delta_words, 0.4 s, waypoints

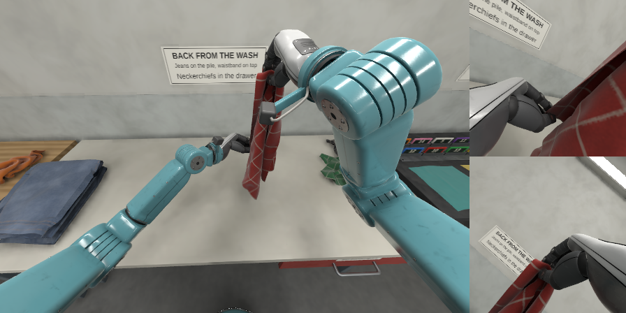R 77 107 367, -13 65 75, -10 -76 64, 0, tips 17 44 122, 23 57 125, 5 53 123. L 71 353 428, 94 34 0, 0 0 -100, 0, tips 14 -45 123, 21 -55 126, 3 -47 124. Base. Head 0 42. Camera 1448, 0 67 74, 100 0 0

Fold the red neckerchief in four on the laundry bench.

R near 1t502523488i497481492m500497499 L right 0 tipaway 0 open 1t504476488i499522490m501506497 B500500500 E500501
